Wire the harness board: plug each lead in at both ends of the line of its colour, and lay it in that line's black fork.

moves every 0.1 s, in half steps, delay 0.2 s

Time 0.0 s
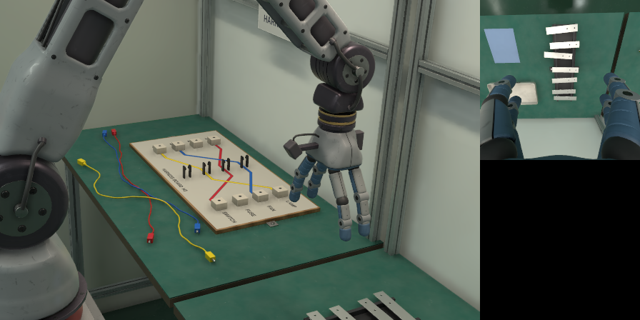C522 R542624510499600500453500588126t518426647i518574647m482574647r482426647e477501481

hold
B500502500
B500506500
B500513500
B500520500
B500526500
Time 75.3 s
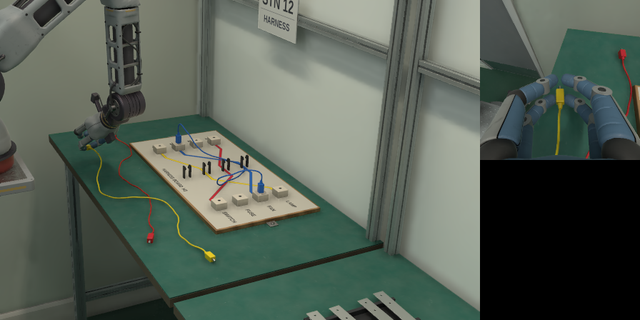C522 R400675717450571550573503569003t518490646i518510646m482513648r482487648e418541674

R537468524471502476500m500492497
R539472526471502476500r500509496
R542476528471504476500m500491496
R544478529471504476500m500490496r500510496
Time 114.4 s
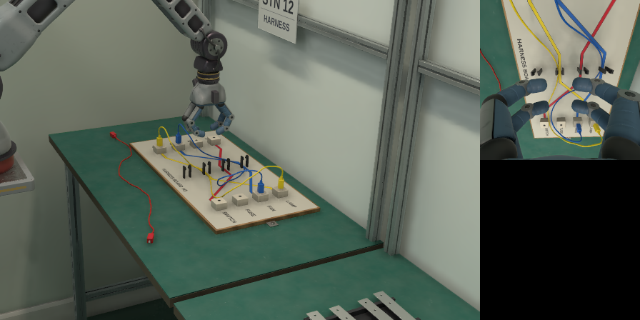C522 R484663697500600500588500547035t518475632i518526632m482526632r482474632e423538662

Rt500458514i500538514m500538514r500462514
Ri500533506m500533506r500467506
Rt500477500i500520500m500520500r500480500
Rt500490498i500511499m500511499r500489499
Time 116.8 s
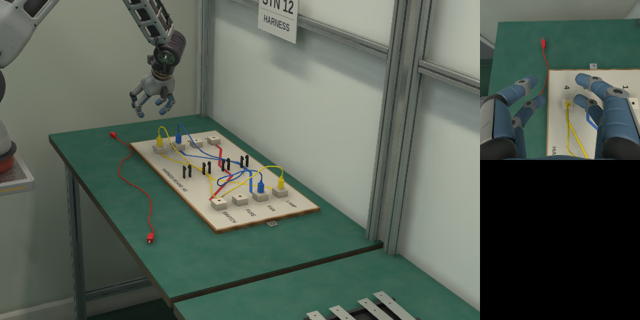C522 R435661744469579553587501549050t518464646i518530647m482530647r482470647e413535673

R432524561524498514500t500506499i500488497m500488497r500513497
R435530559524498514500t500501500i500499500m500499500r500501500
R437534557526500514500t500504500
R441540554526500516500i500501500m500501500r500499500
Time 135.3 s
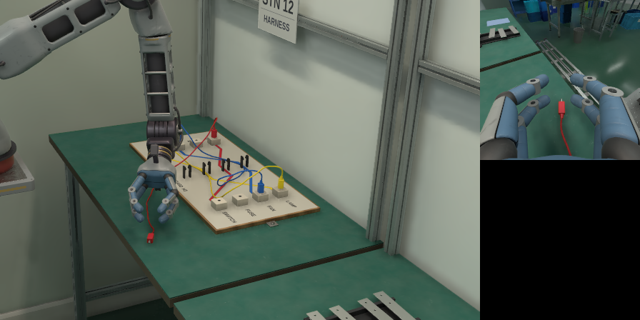C522 R456679607497544410400500503028t518478647i518522647m482523646r482477647e442560658

R498532500502500498500m500500501
R498534500m500501501r500499501
R500528500
R500518500
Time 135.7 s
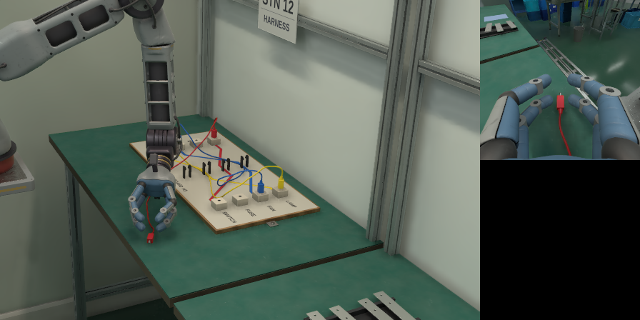C522 R456686607498545411400500503024t518480646i518520646m482521647r482479646e445565659

R500508500
hold
hold
Ri500499500m500499500
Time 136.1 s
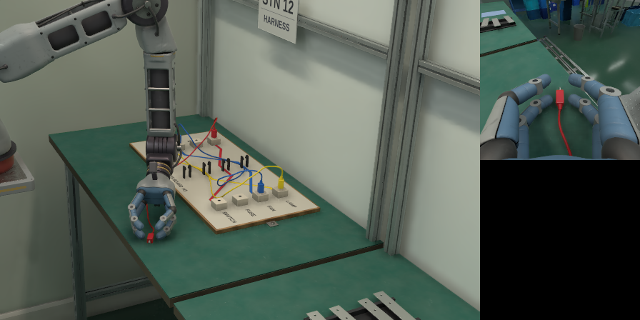C522 R456689607498545411400500503025t518480647i518520647m482521647r482480647e446568659

Rt500504500i500496500m500495500r500504500
Rt500505500i500495500r500505500
Rt500505500i500495500m500495500r500505500
Rt500505500i500495500m500494500r500505500
Rt500505500i500495500m500495500r500505500
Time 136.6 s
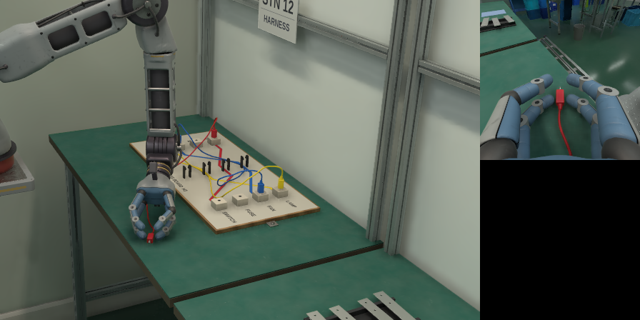C522 R456689607498545411400500503016t518484647i518516647m482516647r482484647e446568659

Rt500505500i500495500m500494500r500505500
Rt500505500i500495500m500499500r500500499
Rt500505500i500495500r500500499
Rt500505500i500495500m500500499
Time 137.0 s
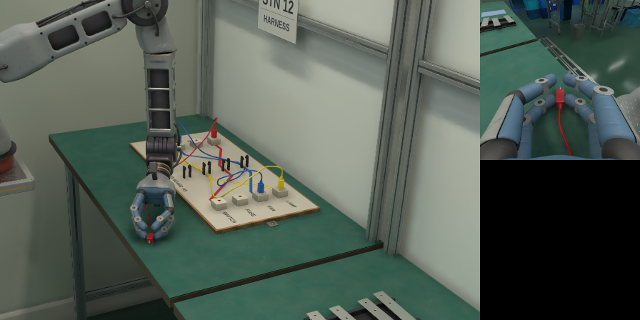C522 R456689607498545411400500503003t518491647i518510647m482514648r482486647e446568659

Rt500503500m500497499r500501500
Rt500506497i500490495m500487495r500511496
Rt500513492i500479487m500475488r500523489
Rt500519487i500471480m500467481r500532482
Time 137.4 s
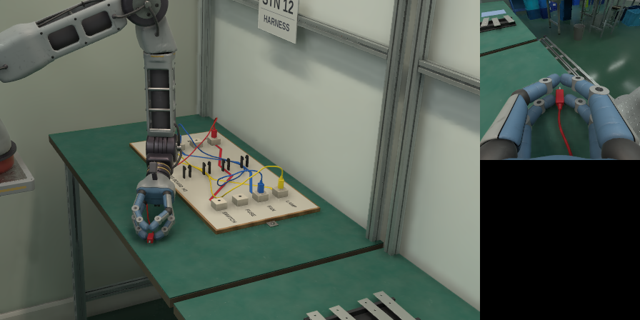C522 R456689607498545411400500503000t518494647i518507647m482512647r482486647e446568659

Rt500512493i500481489m500477488r500523489
Rt500504497i500492496m500487495r500513495
Rt500498500i500501500m500495498r500505499
hold
R500496500t500499500i500501500m500495498
R500492500t500498501i500503501m500496499r500505499
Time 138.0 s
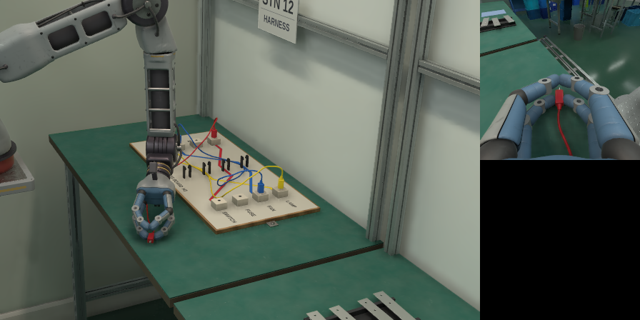C522 R456689607498545411400500503000t518492645i518506645m482512647r482485647e446568659

R502486500502500498500t500497501i500504501m500498500r500505500
R504478501508498497500t500497501i500504501
R504470501515494494500r500506499
R506466501522492489500
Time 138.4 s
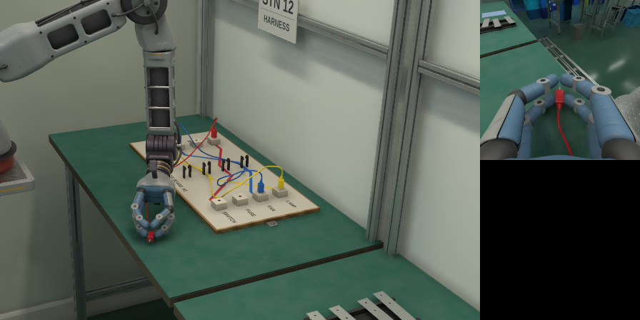C522 R456686607499547412400501502004t518490646i518510646m482513648r482486648e444564658

R508466503526492488500m500495498r500506498
R508466503530492486500r500507498
R509468505534492487500t500501500i500499500m500494497r500507497
R511470508534494487500m500493497r500508497
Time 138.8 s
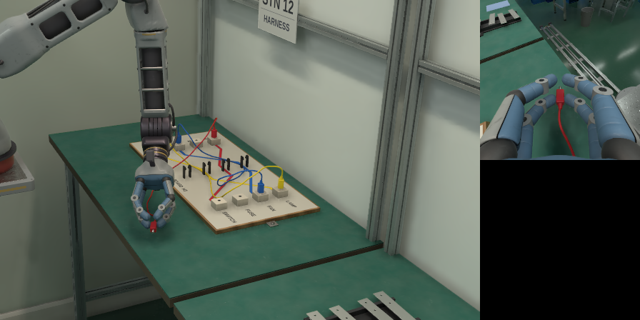C522 R458680608507560420400509497006t518489646i518511646m482513648r482487648e437548652

R513474510534496487500r500508497
R515474510534496487500m500492497r500508497
R518476513536496487500m500491497r500509497
R520478515536496487500
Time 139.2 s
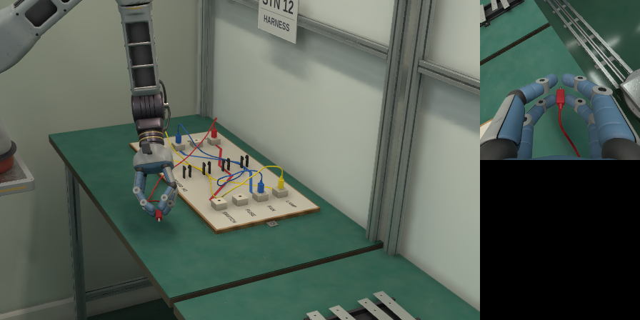C522 R461675610518577439402520497004t518490646i518510646m482513647r482487647e427533642

R522480515536496489500m500490496r500510496
R526482516536494491500m500489496
R528484518536494491500r500510496
R529484522537494493500m500488496r500511496
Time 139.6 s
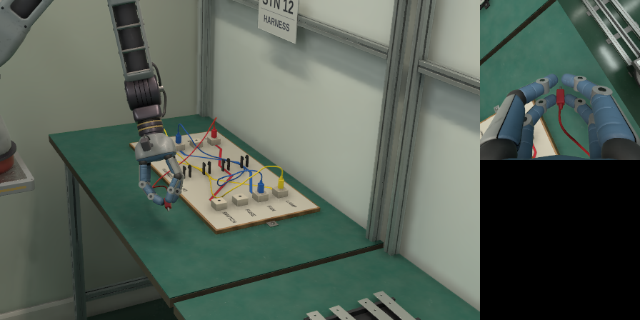C522 R466671614527588461404529500004t518490646i518510646m482513647r482488647e420525632

R531486525537494497500
R537488526537492497500m500487495r500512495
R538492528536490499500
R538494528536488503500m500486494
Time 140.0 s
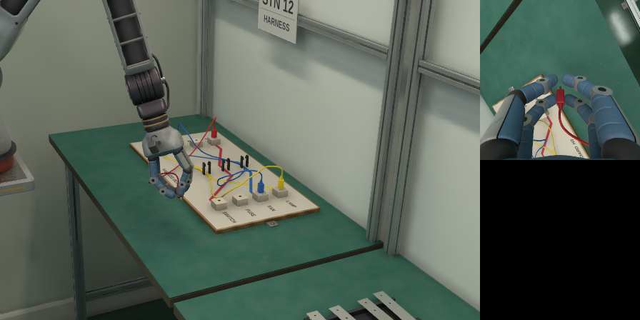C522 R472668619532594487405532504004t518490646i518510646m482513648r482488647e416522625

R542496528533486507500r500513494
R540498528533482511500m500485494
R540500530530480513500r500514494
R542502532527480512500m500484493
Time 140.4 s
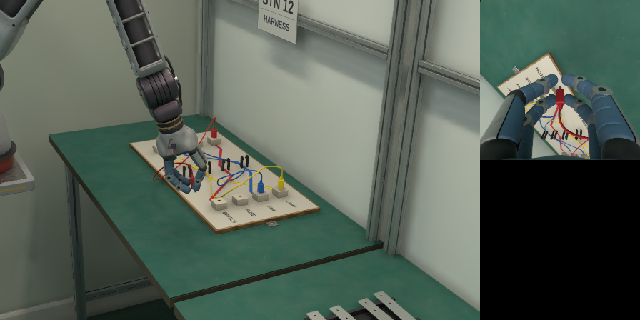C522 R482667627527595518404527502004t518490646i518510646m482513647r482488647e420525619

R544506533524476516500
R542510532522474517500m500483493r500515494
R540512530517474519500
R536514528513472520500r500516494
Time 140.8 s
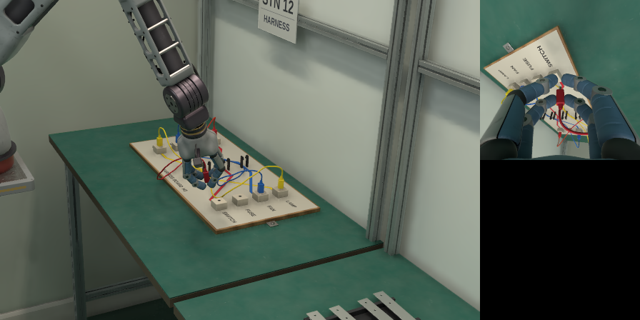C522 R490668634514592536402518491004t518490646i518510646m482513647r482488647e430533616

R529516522509474520500m500482492
R522514515506478517500r500517493
R515510510502484512500m500482492
R509508505501490510500m500481492
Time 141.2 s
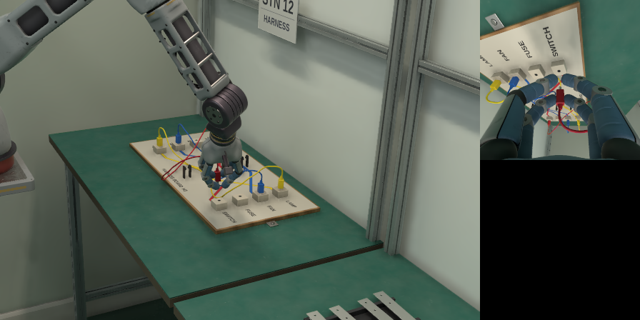C522 R496671640493589545404505473004t518490646i518510646m482512647r482488647e440545617

R504504503499494506500r500518492
hold
Rm500480491r500519491
hold
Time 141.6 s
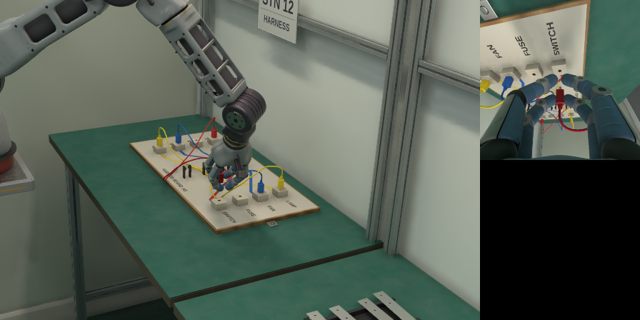C522 R497672641484588544406499466004t518490646i518510646m482512647r482488647e443549617

Rr500520491
R500506500m500479491
R500514500r500520491
R502526500m500478490
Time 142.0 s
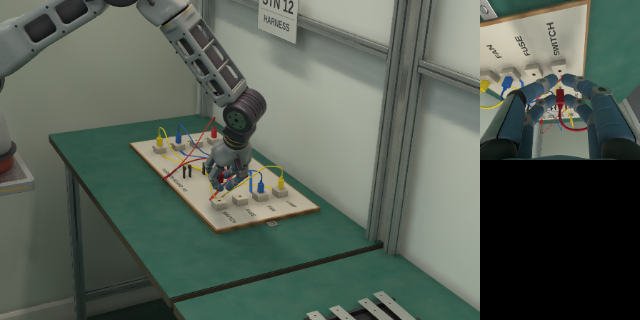C522 R497673641484588544406499466004t518490646i518510646m482512647r482488647e443549617

R502536500r500521490
R500536500
R498526500r500522490
R500516500m500477489
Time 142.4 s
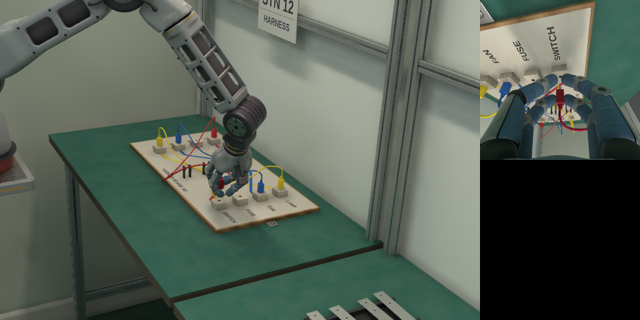C522 R498679641484588544406499466004t518490646i518510646m482512647r482488647e446553617

hold
R500500500r500523489
Rm500476488
hold
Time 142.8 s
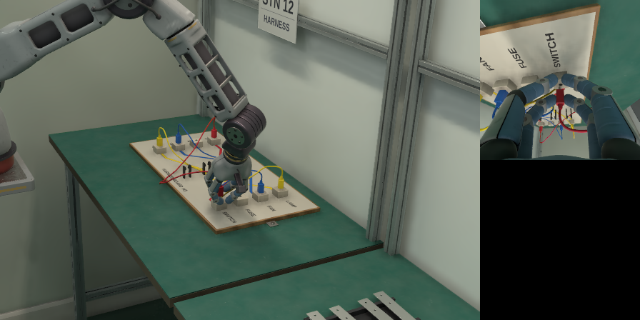C522 R498681641484588544406499466004t518490646i518510646m482512647r482488647e447555617

Rr500524489
R500502500r500524488
R500506498m500475487
R500508498r500525488
R498508500
R498510502
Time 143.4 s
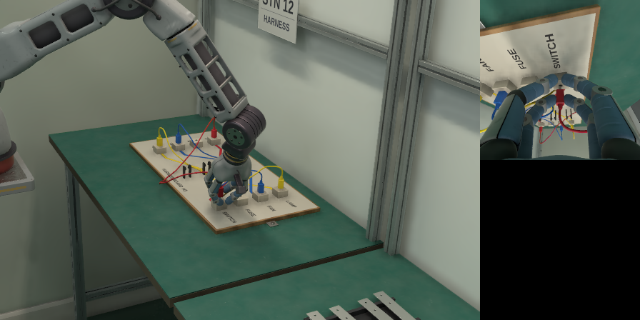C522 R498682641484588544406499466004t518490646i518510646m482512647r482488647e447555617

R500512502m500474486r500526487
R500514502
R500514502
R498516502r500527486
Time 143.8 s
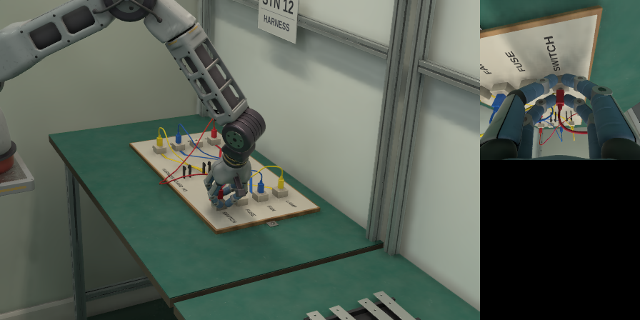C522 R498684641484588544406500466004t518490646i518510646m482511647r482488647e448556617

R497518504500500500500
R497518504m500474486r500528486
R499520504
R499524504m500472486
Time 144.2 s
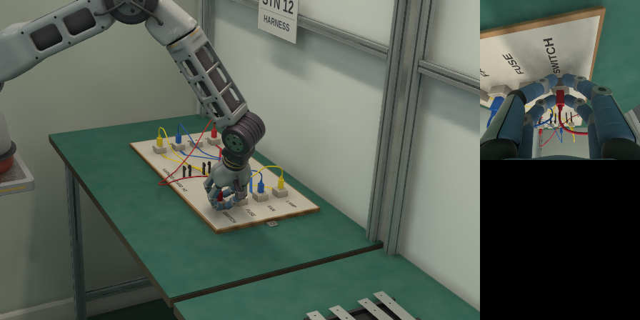C522 R497686641484588545406500466004t518490646i518510646m482512646r482489646e448558617

R497526504m500471487r500527487
R502502500500500500500
R500500500498500500500m500470487
Rm500469486
